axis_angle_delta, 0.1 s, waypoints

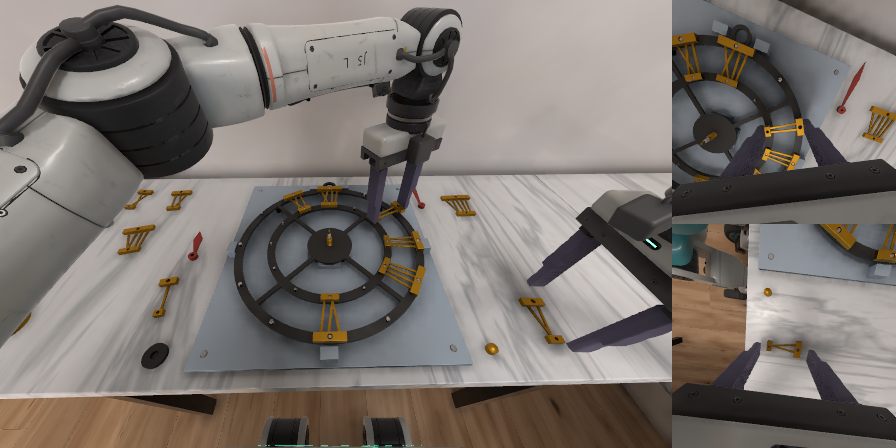R 286 -321 42, 0 0 -100, 100 -2 0, 82. L 487 -106 57, -1 0 -100, 52 -86 0, 67. Base. Head 0 46. Camera 150 -1 358, 70 0 -72, 0 -100 0

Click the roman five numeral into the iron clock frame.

right position: 0.0 0.0 -0.2; rotation: -0.43 0.80 -0.42 0.2
left position: 0.0 0.0 -0.2; rotation: -0.76 -0.17 0.62 0.3; gripper: 5.7
base: 0.0 0.0 0.0
head: -0.7 -0.4
